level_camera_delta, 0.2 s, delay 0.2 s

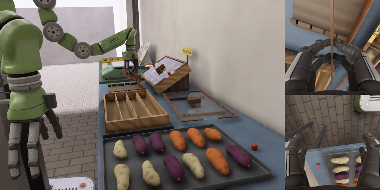R -245 253 396, 0 100 0, -8 0 100, 126, tips 18 -74 147, 18 74 147, -18 74 147, -18 -74 147. L -81 265 1292, -1 100 1, 87 0 49, 0, tips 19 5 145, 18 -8 146, -18 -7 146, -18 6 145. Base. Camera 398, -1 31 95, 100 4 0

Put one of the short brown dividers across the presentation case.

R500500500500500500500i500500500m500500500r500500500 L505501399498463501500t500465472i500549453m500549453r500453455 B500500500
